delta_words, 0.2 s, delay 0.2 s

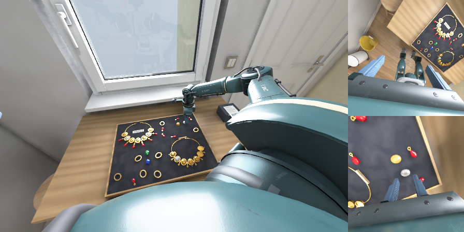R 81 546 538, 0 100 1, 3 -1 100, 37. L -344 126 100, 0 100 0, 77 0 64, 110. Base. Head -39 44. Camera 1403, 0 69 72, 100 0 0

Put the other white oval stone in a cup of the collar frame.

R left 5 down 9 cw 1 L right 0 B500500500 E501500
